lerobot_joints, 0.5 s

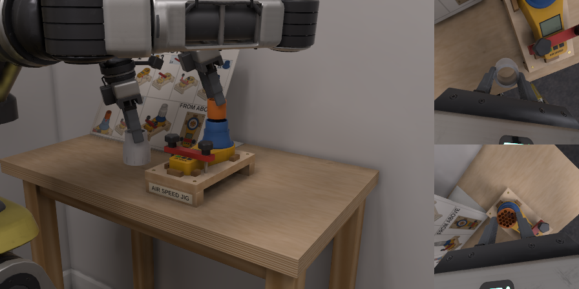R joints 90 37 -84 112 -107 102 107, 453 -157 183, 28 -20 -94, -58 -81 0, 40. L joints 92 13 -99 117 -103 77 -110, 329 -35 109, 17 -12 -98, -58 -81 0, 46. Torso joints 415. Base. Camera -337 -677 369, 80 52 -30, 55 -84 1
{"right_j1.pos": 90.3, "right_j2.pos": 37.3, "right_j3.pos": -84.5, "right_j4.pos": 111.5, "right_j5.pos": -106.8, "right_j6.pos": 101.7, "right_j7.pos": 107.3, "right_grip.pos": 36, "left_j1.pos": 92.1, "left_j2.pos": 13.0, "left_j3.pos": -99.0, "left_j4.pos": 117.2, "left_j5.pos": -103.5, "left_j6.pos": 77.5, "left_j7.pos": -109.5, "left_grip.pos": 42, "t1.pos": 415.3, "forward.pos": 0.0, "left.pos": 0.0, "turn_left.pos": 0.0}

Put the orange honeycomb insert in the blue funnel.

{"right_j1.pos": 87.8, "right_j2.pos": 37.4, "right_j3.pos": -86.1, "right_j4.pos": 111.8, "right_j5.pos": -109.7, "right_j6.pos": 99.6, "right_j7.pos": 108.0, "right_grip.pos": 28, "left_j1.pos": 92.1, "left_j2.pos": 13.0, "left_j3.pos": -99.0, "left_j4.pos": 117.2, "left_j5.pos": -103.4, "left_j6.pos": 77.5, "left_j7.pos": -109.5, "left_grip.pos": 33, "t1.pos": 415.3, "forward.pos": 0.0, "left.pos": 0.0, "turn_left.pos": 0.0}
